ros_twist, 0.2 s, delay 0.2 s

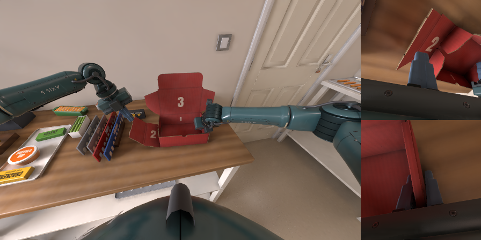R 555 -119 24, 52 1 -86, 12 -99 6, 15. L 506 217 132, 7 -29 -95, 42 -86 30, 0. Base. Head 0 42. Camera 112 0 475, 74 0 -67, 0 -100 0

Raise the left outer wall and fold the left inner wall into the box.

right_twist: {linear: {x: 0.000, y: 0.000, z: 0.000}, angular: {x: 0.00, y: 0.00, z: 0.00}}
right_gripper: {position: 0.015}
left_twist: {linear: {x: -0.003, y: 0.041, z: -0.050}, angular: {x: -0.03, y: -0.15, z: -0.54}}
left_gripper: {position: 0.000}
cmd_vel: {linear: {x: 0.000, y: 0.000}, angular: {z: 0.00}}
head: {pan: 0.00, tilt: 0.00}
